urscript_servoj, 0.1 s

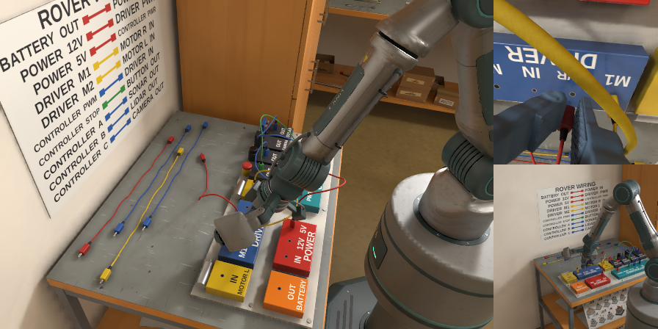R joints -26 25 129 -73 14 109, 507 170 71, 44 -5 -90, 20 98 5, 11. Torso joints 53. Base. Camera 391 710 726, 16 -75 -65, -97 -25 5
servoj([-0.4613, 0.4283, 2.2462, -1.2793, 0.2525, 1.8994])
rq_move(224)
set_torso([0.053])
set_base([0.000, 0.000, 0.0000])

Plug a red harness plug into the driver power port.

servoj([-0.4623, 0.4376, 2.2434, -1.3042, 0.2515, 1.9259])
rq_move(254)
set_base([0.000, 0.000, 0.0001])
